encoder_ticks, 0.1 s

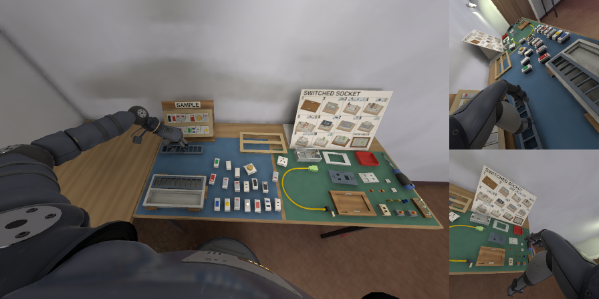R joints 88 112 -69 129 -97 73 -146, 361 -469 351, 0 0 -100, 97 -25 0, 96, tips 15 -12 123, 21 106 124, 4 106 125, -13 107 122, -28 104 102. L joints 49 65 -64 85 111 -60 -73, 495 334 81, 1 0 -100, -22 98 -1, 31, tips 15 -24 124, 24 -70 125, 6 -69 125, -10 -40 63, -22 -38 57. Torso joints 753. Base. Camera 123 18 656, 58 13 -80, 23 -97 0
3053,3319,1263,3517,941,2882,385,96,15,-12,123,21,106,124,4,106,125,-13,107,122,-28,104,102,2600,2782,1317,3014,3308,1362,1213,31,15,-24,124,24,-70,125,6,-69,125,-10,-40,63,-22,-38,57,753,0,0,2048

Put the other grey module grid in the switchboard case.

3053,3319,1263,3518,941,2882,385,96,15,-12,123,21,106,124,4,106,125,-13,107,122,-28,104,102,2641,2703,1330,2866,3303,1294,1159,31,15,-23,124,24,-70,125,6,-69,125,-10,-40,64,-21,-39,58,753,0,0,2048
